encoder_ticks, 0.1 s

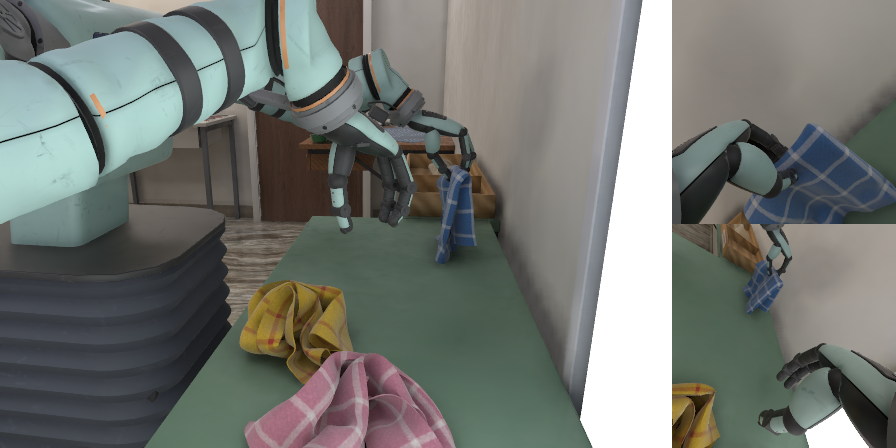R joints 48 66 -28 129 95 -87 48, 443 -176 154, 0 0 -100, 75 66 0, 38, tips 12 14 105, 18 65 105, 3 65 106. L joints 56 50 -42 118 60 -105 98, 550 162 131, 21 0 -98, -98 -4 -21, 1, tips 12 -35 102, 18 -48 104, 3 -49 104. Torso joints 225. Base. Camera 489 -668 297, -15 95 -29, 99 15 -1
2592,2802,1728,3511,3133,1055,2596,38,12,14,105,18,65,105,3,65,106,2683,2616,1573,3389,2736,850,3164,1,12,-35,102,18,-48,104,3,-49,104,225,0,0,2048

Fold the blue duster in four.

2593,2802,1728,3512,3133,1055,2597,38,12,14,105,18,65,105,3,65,105,2649,2621,1563,3439,2693,832,3201,0,14,-45,98,17,-40,101,4,-47,103,225,0,0,2048
